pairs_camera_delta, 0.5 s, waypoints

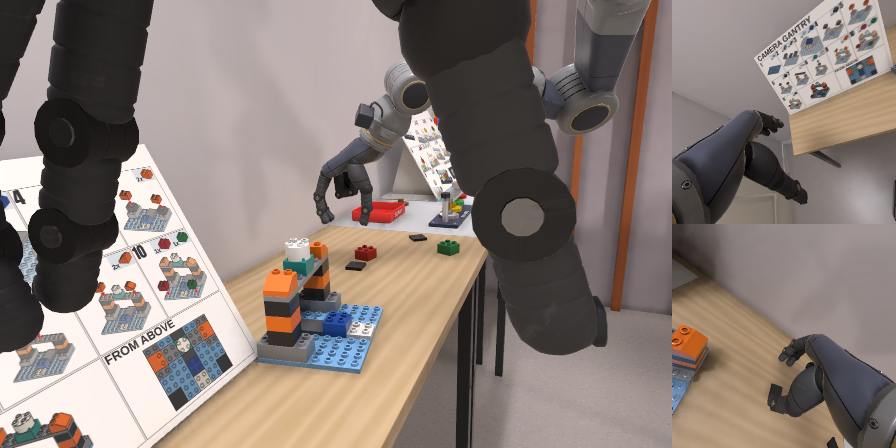R 16 -13 754, 5 97 25, -87 -8 49, 55, tips 15 12 124, 24 82 126, 6 82 125, -10 41 63, -21 38 59. L -16 13 96, 6 96 26, 98 0 -21, 96, tips 15 12 123, 21 -106 124, 4 -106 125, -13 -107 122, -28 -104 102. Base. Camera 296, -5 -96 -26

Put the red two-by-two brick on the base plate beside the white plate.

R: position x=+42 y=+31 z=+113 rotation rx=+0.5 ry=+9.4 rz=+2.1 grip=+1 thumb thumb_x=+0 thumb_y=+0 thumb_z=+0 index index_x=+0 index_y=+0 index_z=+0 middle middle_x=+0 middle_y=+0 middle_z=+0 ring ring_x=+0 ring_y=-1 ring_z=+2 little little_x=+0 little_y=+0 little_z=+0 | L: position x=+0 y=+0 z=+0 | base forward=+0 left=+0 turn_left=+0.0
